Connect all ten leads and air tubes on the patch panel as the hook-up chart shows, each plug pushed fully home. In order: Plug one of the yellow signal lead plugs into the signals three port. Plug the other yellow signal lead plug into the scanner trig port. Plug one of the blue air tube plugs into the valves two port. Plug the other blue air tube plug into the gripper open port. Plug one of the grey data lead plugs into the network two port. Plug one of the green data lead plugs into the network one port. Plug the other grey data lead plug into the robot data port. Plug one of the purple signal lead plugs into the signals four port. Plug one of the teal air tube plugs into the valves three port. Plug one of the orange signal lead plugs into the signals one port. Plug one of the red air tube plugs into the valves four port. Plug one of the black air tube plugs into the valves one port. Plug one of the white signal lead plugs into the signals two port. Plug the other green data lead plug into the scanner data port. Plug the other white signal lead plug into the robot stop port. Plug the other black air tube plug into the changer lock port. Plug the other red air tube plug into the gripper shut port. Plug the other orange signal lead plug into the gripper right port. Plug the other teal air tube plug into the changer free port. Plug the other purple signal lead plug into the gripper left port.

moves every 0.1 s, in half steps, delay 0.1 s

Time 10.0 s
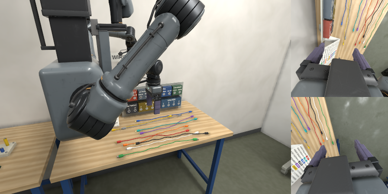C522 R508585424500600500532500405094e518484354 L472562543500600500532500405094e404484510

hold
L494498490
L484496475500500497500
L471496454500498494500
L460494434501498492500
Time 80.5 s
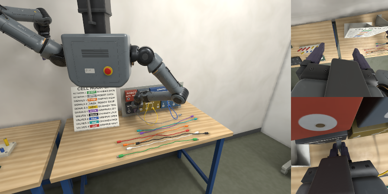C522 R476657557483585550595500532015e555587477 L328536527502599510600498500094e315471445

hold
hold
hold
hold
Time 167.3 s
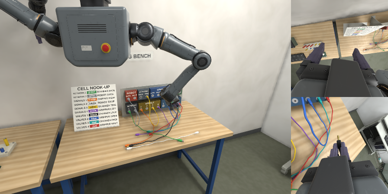C522 R562626523554567551581443489013e576528464 L328508527502599510600498499094e315442445

R446494554502464493500
R438516566502466496500
R439538573502470499500
R441552576500472500500
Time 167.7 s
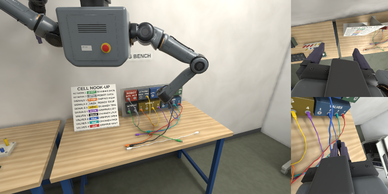C522 R550626535542563565578438509013e574534465 L329508527502599510600498499094e315442445

R454560579498474501500e478542529
R467566578498478501500e477538535
R491566579498484501500
R510566580498490501500
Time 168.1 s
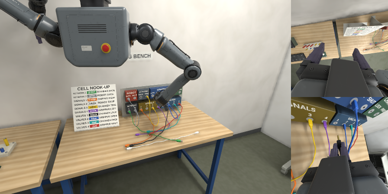C522 R540640553530563572575438523013e568544471 L328508527502599510600498499094e316442445

R523562580
R525556576
R519544560
R512530542
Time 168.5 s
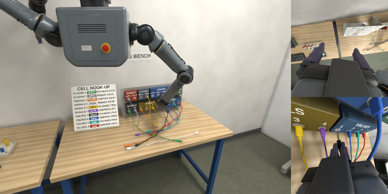C522 R545653570528563572574438525013e560553478 L328508527502599510600498499094e316442445

R507518520
R504508507
hold
R501500502
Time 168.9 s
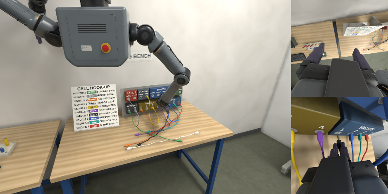C522 R546657574528563572575438525013e557556482 L328508527502599510600498499094e316442445

hold
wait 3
R498498507
R496498514
R496500517
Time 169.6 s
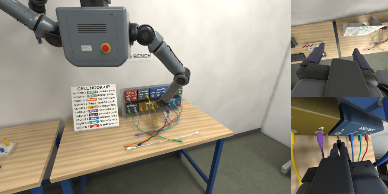C522 R546657575528563572575438525013e556556482 L328508527502599510600498499094e316442445

R496500514497502500500
R495500512
R495498515
hold
